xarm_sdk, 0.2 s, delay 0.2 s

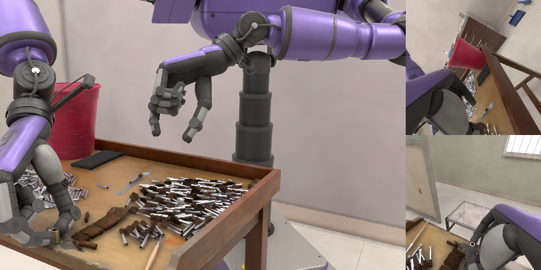R 772 -703 7, 31 38 -87, 78 -63 0, 1, tips 29 62 196, 31 99 199, 11 79 110, -17 75 98, -39 74 90. L 460 -425 116, 37 -34 -86, 53 84 -10, 36, tips 26 -38 218, 27 -124 219, 11 -77 130, -17 -71 116, -37 -69 104. Camera 1466 -625 367, -93 26 -25, 27 96 0
right.set_servo_cartesian([771.8, -702.8, 7.3, 179.8, -29.3, 51.0])
right.set_gripper_position(5)
right.move_thumb(29.3, 61.5, 195.6)
right.move_index(31.3, 98.8, 198.9)
right.move_middle(11.4, 78.7, 109.7)
right.move_ring(-17.4, 74.9, 98.0)
right.move_little(-38.9, 73.7, 89.5)
left.set_servo_cartesian([459.8, -424.6, 115.8, -173.5, 29.5, 151.0])
left.set_gripper_position(183)
left.move_thumb(26.3, -38.3, 217.7)
left.move_index(26.7, -124.5, 219.5)
left.move_middle(11.0, -76.7, 130.2)
left.move_ring(-16.9, -70.5, 115.7)
left.move_little(-37.1, -68.5, 104.4)

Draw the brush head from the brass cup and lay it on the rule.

right.set_servo_cartesian([771.2, -702.8, 5.7, 179.9, -29.2, 51.0])
right.set_gripper_position(55)
right.move_thumb(29.2, 55.7, 195.6)
right.move_index(30.3, 107.7, 198.3)
right.move_middle(11.4, 77.2, 119.2)
right.move_ring(-17.4, 71.0, 106.0)
right.move_little(-37.8, 71.3, 94.0)
left.set_servo_cartesian([460.0, -424.7, 115.6, -173.5, 29.5, 151.0])
left.set_gripper_position(181)
left.move_thumb(26.7, -38.3, 217.4)
left.move_index(26.4, -124.7, 219.4)
left.move_middle(10.9, -76.6, 130.2)
left.move_ring(-17.0, -70.6, 115.6)
left.move_little(-36.7, -68.5, 104.6)
